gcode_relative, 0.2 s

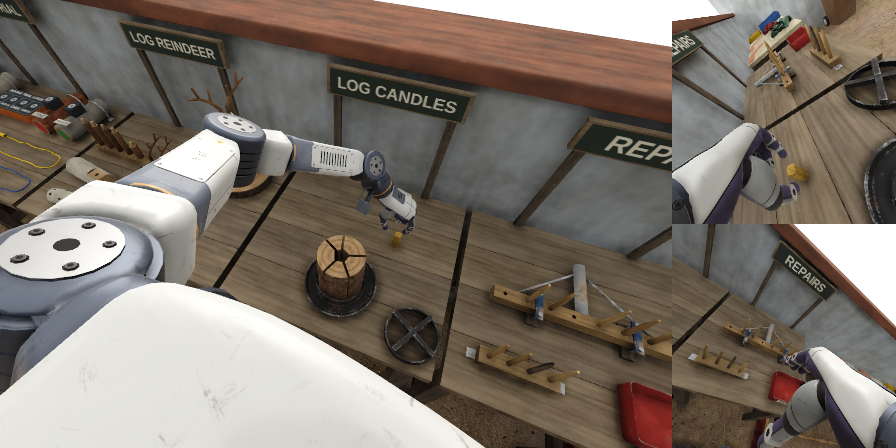R 356 -353 1130, 0 0 -100, 100 0 0, 96, tips 15 -12 123, 21 106 124, 4 106 125, -13 107 122, -28 104 102. L 594 179 903, -1 0 -100, -34 94 0, 24, tips 15 -19 124, 15 -74 126, 6 -43 74, -10 -40 66, -22 -39 60. Base. Head 35 55. Camera 110 41 1601, 47 33 -82, 57 -82 0

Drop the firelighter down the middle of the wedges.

T2 G91 G1 X10.1 Y-4.2 Z-11.0 A0.2 B0.3 C4.4 S24.0
